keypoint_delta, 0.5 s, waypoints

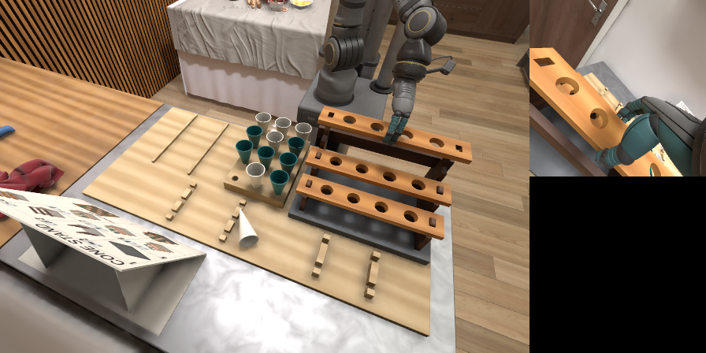R 301 407 482, 0 100 0, -39 0 -92, 54, tips 13 5 105, 17 72 105, 3 73 105. Base. Camera 636, 1 77 64, 100 -1 0

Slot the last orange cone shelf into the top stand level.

R499520501495501486506500513t500523497i500484499m500491499 B500500500
